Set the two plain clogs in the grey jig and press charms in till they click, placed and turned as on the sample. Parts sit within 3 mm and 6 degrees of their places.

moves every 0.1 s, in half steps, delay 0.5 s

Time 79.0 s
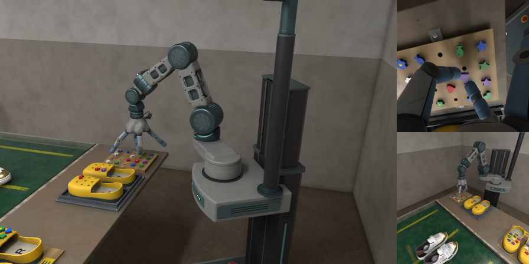C522 R430668612500600500529500404017t500482657i620500642m500518658r382500643e485560592

R413500396500536500500
R411502398500536500500
R417502404500532500500
R426506412499524502500
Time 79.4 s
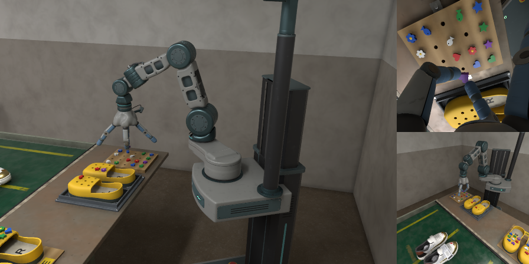C522 R416660596500600500509500400017t500482657i620500642m500518658r382500643e478560584

R453518441499514502500
R479528474499506502500
R495520497
R500508500
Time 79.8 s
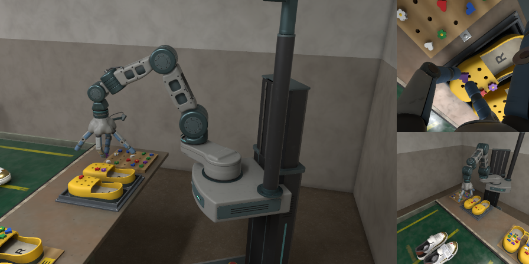C522 R398660574501600500483501401017t500482657i620500642m500518658r382500643e462563574

hold
R500500500500500500500
hold
hold
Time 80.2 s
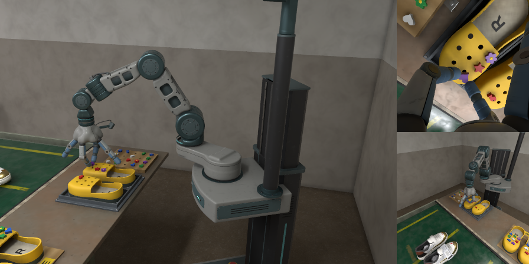C522 R391664566501600500476500403017t500482657i620500642m500518658r382500643e455566570

R502498501
hold
R502502501
R501504498
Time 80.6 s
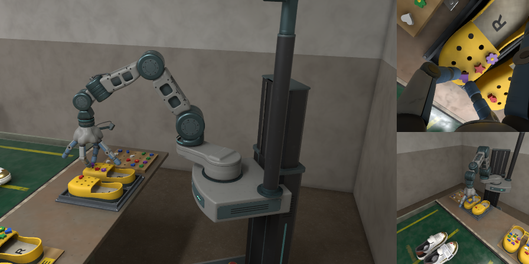C522 R391665566500600500476500403017t500482657i620500642m500518658r382500643e455566570

R501506498
R500506500
R500506500
R500506500t500501500r500500501
Rm500499500
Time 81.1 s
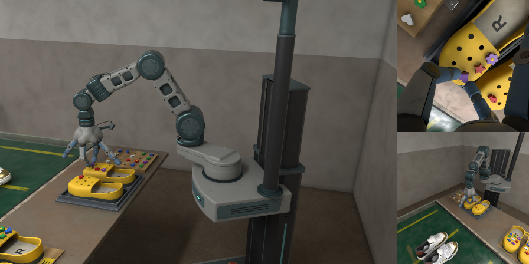C522 R391664566500600500476500403017t500482657i620500642m500518658r382500643e455566570

Rt500499500m500501500r501500500
Rt500498500m500503500r501500500
Rt500498500
Rr499500499
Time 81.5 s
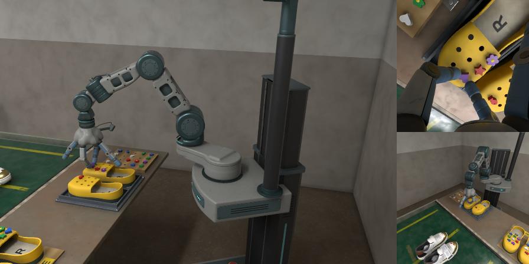C522 R391666566501600500476500403017t500482657i620500642m500518658r382500643e454566570

Ri502500498r496500497
R500496500i503500497r495500496
R500492500t500498500i503500497m500502500r495500496
R503488499
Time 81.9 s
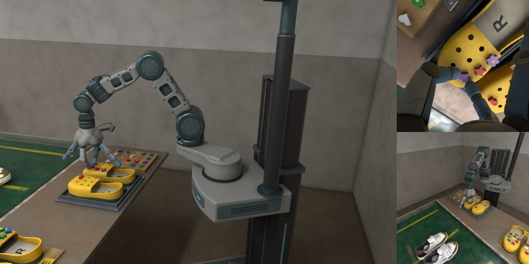C522 R391666566500600500476500403019t500481657i620500642m500519657r383500644e454566570

R506488499i502500498
R506492499r499500499
Ri501500499
R502500501
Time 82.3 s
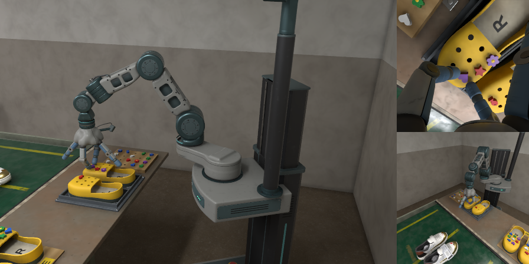C522 R391666566500600500476500403021t500480657i621500641m500520657r380500641e454566570

hold
hold
hold
Rt500505500m500495500
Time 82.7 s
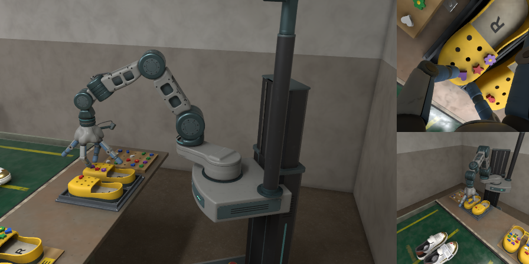C522 R392664566500600500476500403024t500479657i624500638m500522657r376500638e456565570

hold
Rt500505500m500495500
Rt500505500m500495500
Rt500505500m500495500
Rt500505500m500495500
Rt500505500m500495500
Rt500505500m500495500
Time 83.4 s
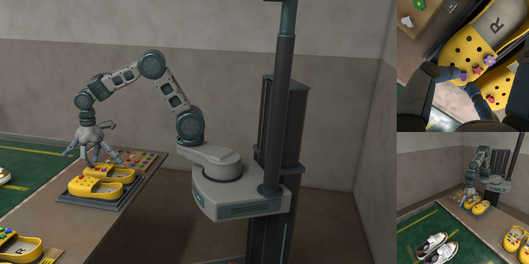C522 R392664566500600500476500403017t500483657i624500638m500518657r376500638e456565570

Rt500505500m500495500
Rt500504500m500495500
R500502500t500504498i499500501m500495497
R500506500t500505498i496500503m500493497r503500503
